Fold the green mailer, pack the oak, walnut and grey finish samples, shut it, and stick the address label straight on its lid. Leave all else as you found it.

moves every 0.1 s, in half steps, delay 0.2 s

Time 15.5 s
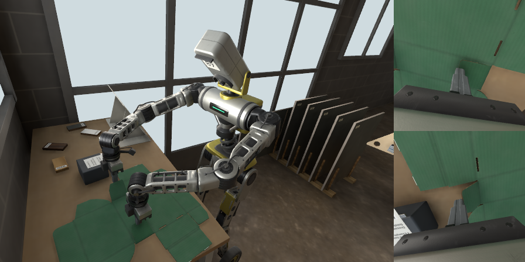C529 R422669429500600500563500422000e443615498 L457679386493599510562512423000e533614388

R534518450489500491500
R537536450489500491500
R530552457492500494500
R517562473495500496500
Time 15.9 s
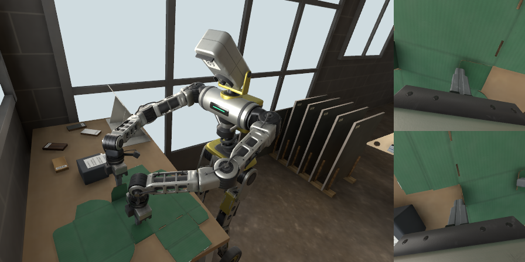C529 R430668419504600495563493422000e446615492 L457679386492599510562513423000e532614388

R506554487
R501540496498500499500
R498520499
R497512500
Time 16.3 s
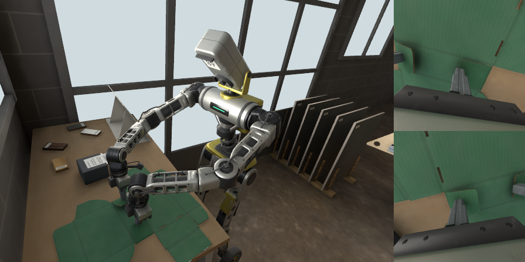C529 R435679413507599491562488423000e451619487 L457679386492599510562513423000e532614388

hold
R496506502 L500518500500500497500
R491482508503500500500 L505492494498500496500
R482452519506500502500 L514464483495500496500
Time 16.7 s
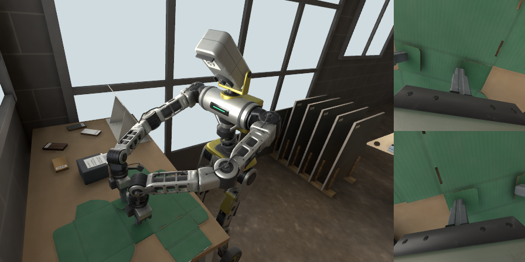C529 R436681413507599490562487423000e451620487 L457679386492599510562513423000e532614388

R468436538508500506500 L532442459493500496500
R457442558509500508500 L548444441491500492500e536464460
R454472581509500508500e465484562 L569472435491500492500e551474451
R463496594509500508500e468496580 L583496444491500492500
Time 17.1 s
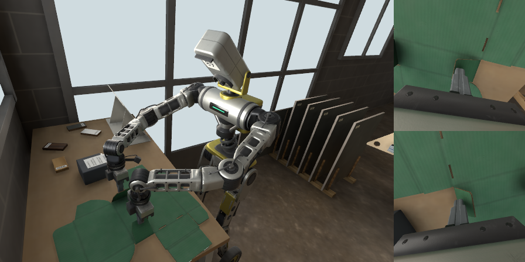C529 R430671419505600494563493422000e447617491 L462671380495600506563508422000e535611384

R502508598e475510593 L593506478494500495500
R538510592504500501500 L598508516497500497500
R561512587 L599510538
R569510580 L597510546
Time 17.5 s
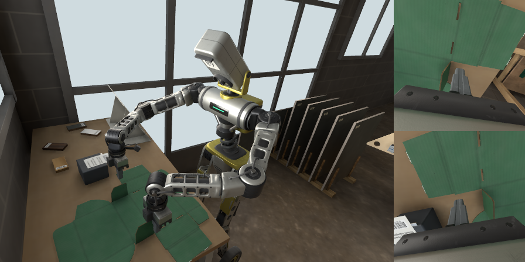C529 R427670438500600499563499422000e440616507 L480670372499600500563501422000e550608374

R571510580 L594510549
R571510580 L593510551
R570512579 L593512551
R568514575 L591514550
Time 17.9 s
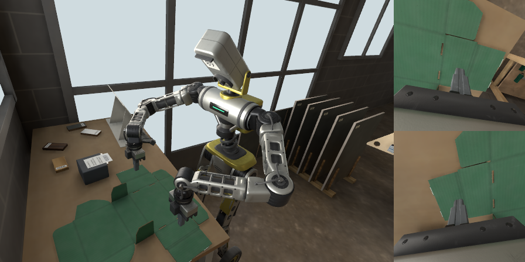C529 R441672457500600500563500422000e439620527 L501672382499600499563500422000e570610369

R561520561 L575520544
R548524542e508498538 L553524536e536500501
R526518522 L527518520
R508506506 L508506506
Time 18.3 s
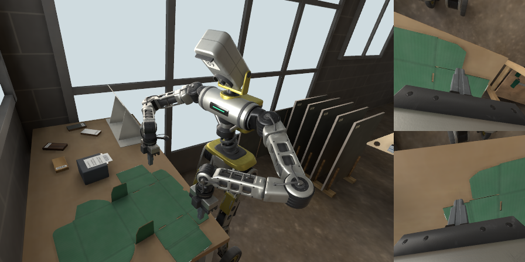C529 R455675472500600500563500422000e442620542 L519675393499600500563500422000e586611369

L500500500501500498500
L500500500
R503500497 L501500498
R513502485 L513502485
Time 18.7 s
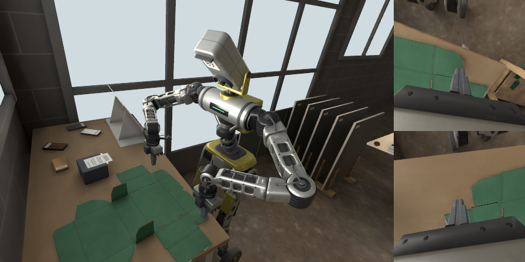C529 R457677473500600500563500422000e442620544 L521677394500600500563500422000e588610369

R522506474 L522506474
R517514480 L518516478
R505524494 L506524492
R500526500 L500524500
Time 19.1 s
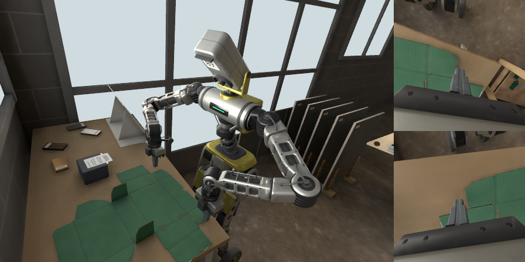C529 R460677470500600500563500422000e442622540 L524678391500600500563500422000e591609369

R500520500 L499520502
R505512494 L495512506
R508504491 L491504511
R508502491 L492502509
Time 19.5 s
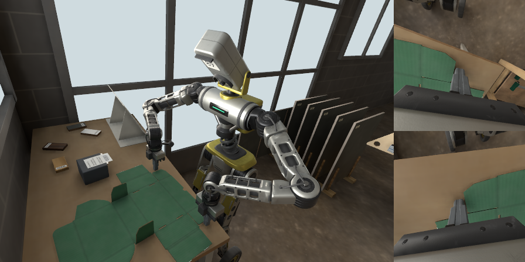C529 R460682469500600500563500422000e443624539 L524682391500600500563500422000e592611369

R504500493 L495500506
R504494493 L495494506
R505486494 L495486506
R506474492 L494474508
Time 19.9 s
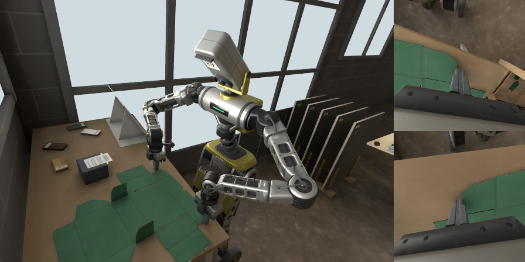C529 R461682469500600501563501422000e443625538 L524682391501600500563499422000e590612369

R509466489 L491466511
R511462486 L489464514
R511468486 L489468514
R501492498 L499492502
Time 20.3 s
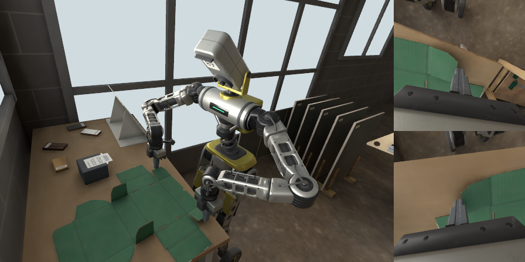C529 R462677468500600501563501422000e442624537 L523677392501600499563499422000e590610369

R490518512 L510518488
R489536514 L511536486
R495542506 L505540494
R503530497 L497530503
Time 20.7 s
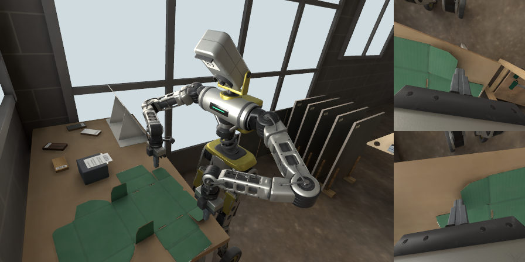C529 R461677469500600500563500422000e442623537 L524677391500600500563500422000e591610369

R508510491 L494512508
R508488491 L494494508
R510472488 L492484509
R515464482 L492482509
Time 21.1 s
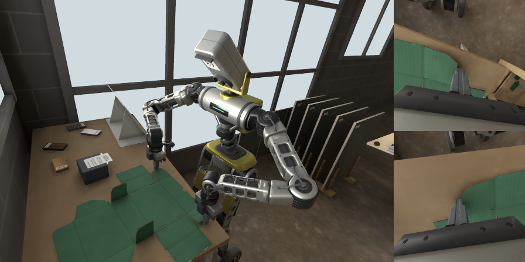C529 R461682468500600501563501422000e443625538 L523682392501600500563500422000e590612370

R519460474 L491482511
R525458466 L491482514e490490497
R530464460 L490484515
R535474454 L490488515
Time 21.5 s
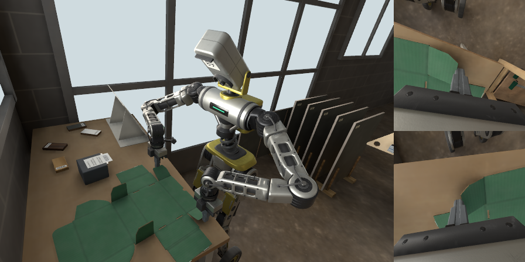C529 R464673465500600501563501422000e442624534 L523678392501600499563499422000e590611369

R537486453 L490488512
R535486454494500498500 L492484509
R538492454489500494500 L492484509
R538512451488500490500e510512469 L491484511
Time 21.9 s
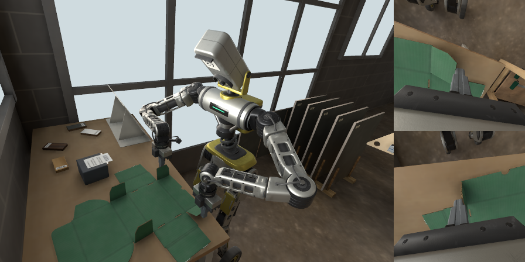C529 R471668456501600500563500422000e442625523 L521675395500600500563500422000e588610369

R539532449489500491500 L490484512
R532550462491500495500 L486484517
R522558474494500495500 L483482520
R510550488497500497500 L477482531
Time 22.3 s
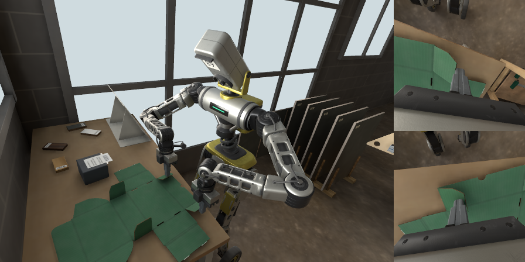C529 R479672446506600492563490423000e445629515 L519672397500600500563500422000e585610368

R504534495 L471484538
R500522500 L467488543505500504500
L464498543509500508500
L460516545512500507500
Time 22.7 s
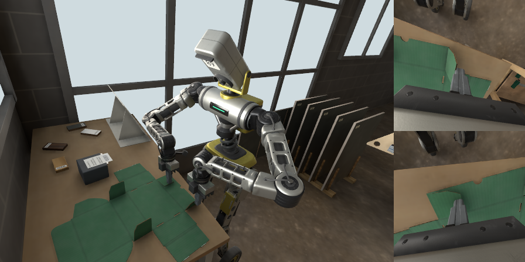C529 R481679444507599490562488423000e448633514 L513668404499600500563500422000e578610368

L459534546512500507500
L468552539508500506500
L480560525505500504500
L490552512503500503500e492520509
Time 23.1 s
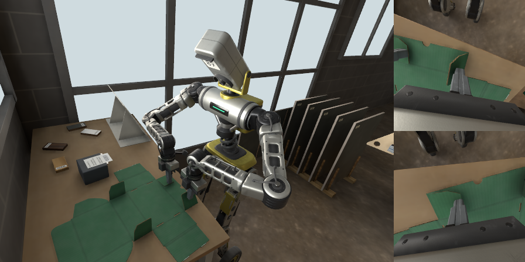C529 R481679444508599490562487423000e448633514 L505672414494599508563510423000e570615371

L496536502
L500518497
L498514496
hold
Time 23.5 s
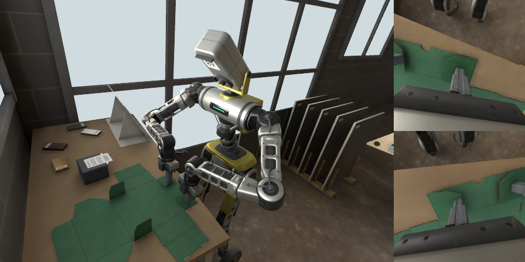C529 R481679444507599490562487423000e448633514 L503680417492599510562513423000e568620373

R500516500 L499508494
R495490506503500500500 L505482488498500496500
R486462517506500502500 L512452479495500496500
R468442538506500505500 L529438462493500496500
R456446560509500508500 L547446443491500492500
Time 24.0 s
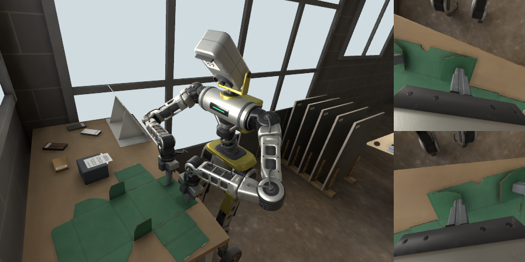C529 R481679444508599491562488423000e447633514 L504679416493599509563512423000e568619372

R451474566511500509500 L551474436489500491500
R450498554511500509500 L550500437489500491500
R451510519 L555508431
R452510486503500503500 L556506429
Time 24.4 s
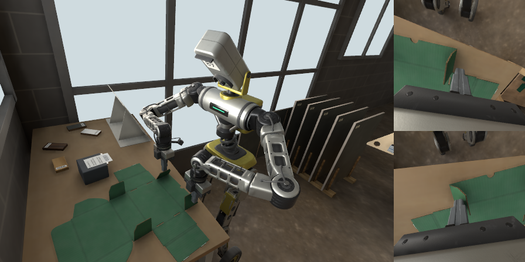C529 R472669455503600497563496422000e443627522 L512669405497600503563504422000e577612369

R470506480 L537504453
hold
L500500500
R500500500
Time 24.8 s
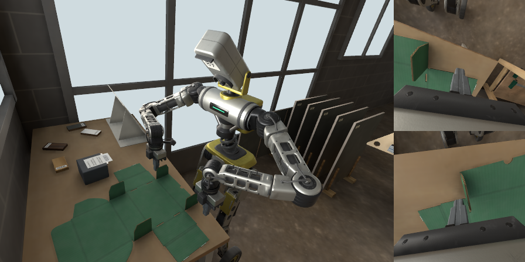C529 R463671455500600500563500422000e442625524 L523670392500600501563501422000e591608368

R497500495 L500500500498504499540
R473506470498498499500e497490482 L497500503498520499540e491492498
R453510440495496496500 L495502506497538500540
R475508411488498490500 L492502509497554500540
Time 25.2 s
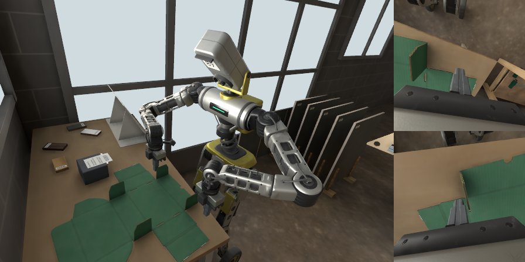C529 R463671455500600500563500422000e442625523 L523670392500600500562500422000e591608368

R514506392477500481500 L493500512497566500540
R539502384469500477500 L494498513497570500500
R547502383468500476500 L494500513497570500500
R550500383468500476500 L493500512497572500500
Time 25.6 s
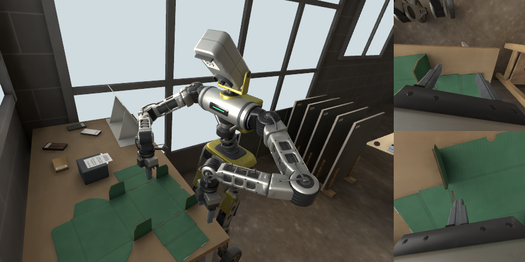C529 R459672437508599491563488424000e443625513 L522670394500600498529498404080e588607368

R548504389469500474500 L493500512496572502500
R535522420477500481500 L493500512496572502500
R521540455485500490500 L491500514497570500500e487490497
R511538481 L489500517497570500500
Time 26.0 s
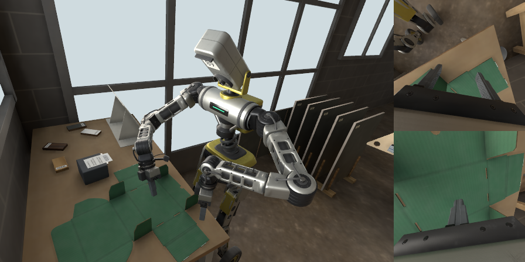C529 R469673413526592470559460430000e450630501 L520670397498600496475496403080e586607368

R505526494 L485500521497566500500
R500518500 L473504535497546500500
R499516502 L459506549497522500500
R499516502 L460506548500508500500
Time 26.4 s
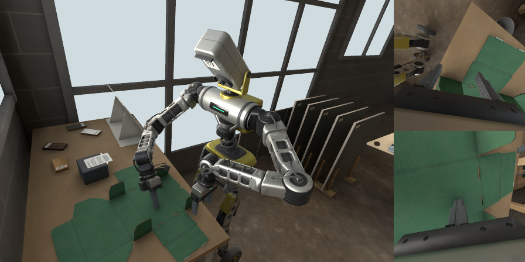C529 R472680406530588464557453432000e454634498 L518670400495600496430494428080e583606367

R500522503 L471504535
R499528504 L479502513
R499532504 L481500495
L479488485499498502500
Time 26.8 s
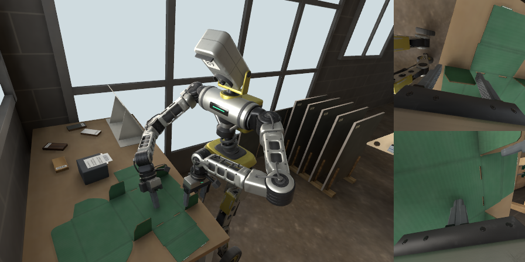C529 R472681406530588463557452433000e454635499 L510671410495600496423493436080e570609369

L475474480497500503500
L471470476496500505500
L468472473496500505500
L463474469495498506500
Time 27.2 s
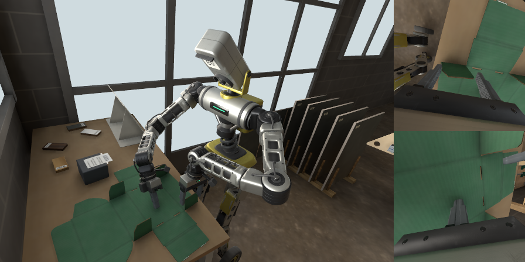C529 R472681406530587462557452434000e455635499 L506668408494600495423492436081e568608369

R502532507506500499500 L460478464495498506500
L457486461495500506500
L451494459494500508500e487490500
Re500502500 L452504458494500508500e486492501
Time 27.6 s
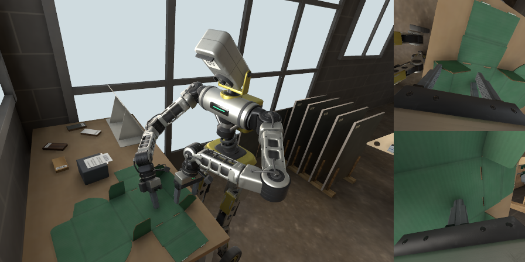C529 R472681406530587462557451434000e455635499 L500662404492599493424489436081e565605369

L457514461494500508500
L463522467494500508500
L469528472495500506500
L475530477496500505500
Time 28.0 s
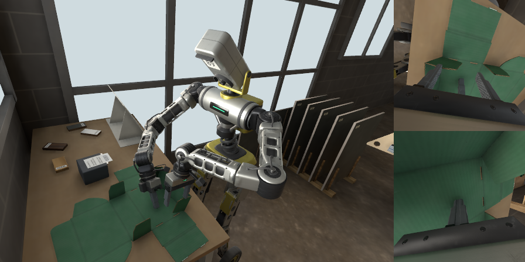C529 R472681406530587462557451434000e454635499 L491660396488599490424484437080e562603369

R501526506 L481530482496500505500
R502500504
R502468504 L500522497
R506432505
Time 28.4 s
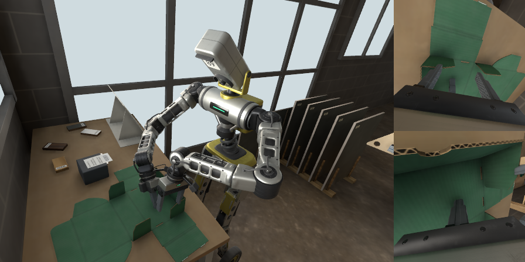C529 R472681406530587462557451434000e454635499 L485662392485598488425480437079e560604370

R509412505
R523418516
R537428531
R551446542
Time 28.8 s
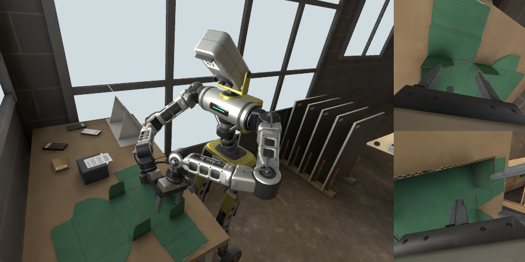C529 R473669408530588464557453432000e451631499 L485662391484598488425480437079e560604370

R557468547
R548496540
R534514525e500510518
R518516512e500504510
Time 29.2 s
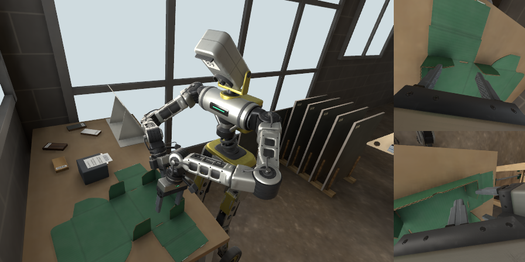C529 R483657416530588464557453432000e449630503 L485662391484598488425480437079e560604370

hold
hold
hold
hold
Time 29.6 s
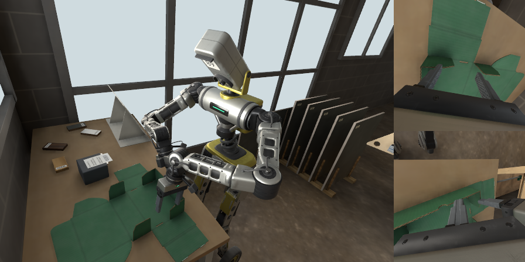C529 R488659420530588464557453432000e449631505 L485662391484598488425480437079e560604370

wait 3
R497512497500502500500
R494522498
R494524498
R497518500
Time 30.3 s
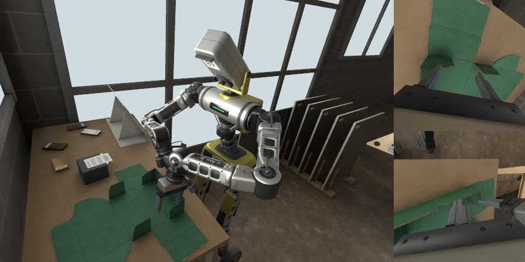C529 R488659420530588464556453432000e449631505 L485662391484598488425480437079e560604370

R499516502
R499522502 L503516500
R499528502 L501492498
R499532502 L495470493500500500500
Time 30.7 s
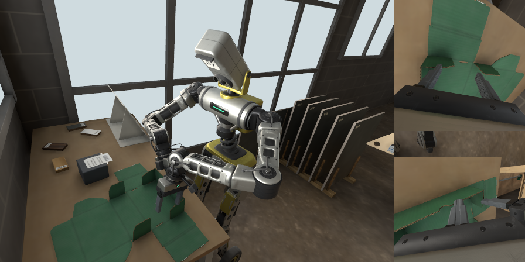C529 R487662420530588463556452432000e449632506 L485662391484598488425480437079e560604370

L469472474504500495500
L443490453507500488500
L429506444511500486500
R500530503 L429516444513502485500
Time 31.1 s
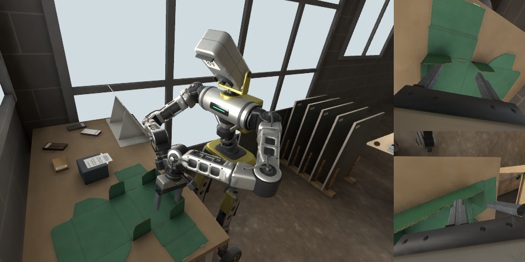C529 R487662420530587462556451433000e449633507 L483657389486598489424482437080e558602370

L437528451511502486500
R502530504 L445540457509500489500
L466554472505500494500
L486566489
